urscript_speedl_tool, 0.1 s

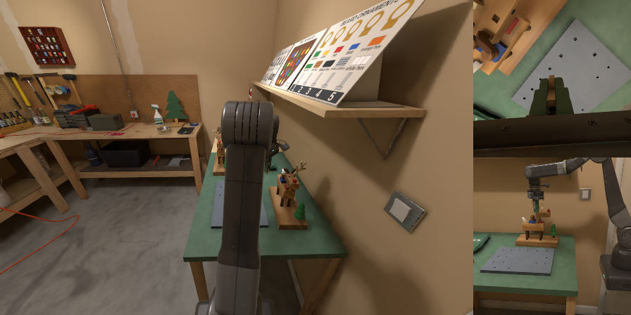R 149 411 656, 3 100 0, -70 2 -71, 8. Base. Camera 693, 0 47 88, 100 0 0

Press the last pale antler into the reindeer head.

speedl(in_tool([0.164, -0.020, -0.065, 0.13, 0.13, -1.21]), a=5)
rq_move(255)
set_base([0.000, 0.000, 0.00])
